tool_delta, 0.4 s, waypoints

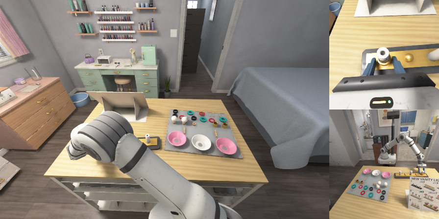R -394 649 457, -4 74 67, 100 -1 6, 47. Base. Camera 1514, 0 63 78, 100 0 0

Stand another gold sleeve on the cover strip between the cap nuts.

R518501480500499500500 B500500501
